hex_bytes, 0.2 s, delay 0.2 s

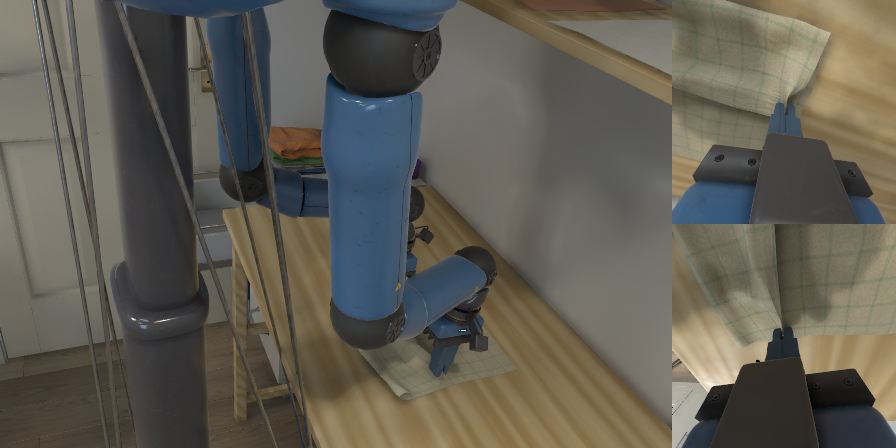R 254 846 893, -12 99 -4, 90 12 41, 3. L 167 845 1088, -7 100 -7, -47 3 88, 3. Base. Camera 1665, 4 52 85, 100 -7 0

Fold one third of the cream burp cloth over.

7F681882E81F8007FDF0A7F8801835800800800EFC800800800
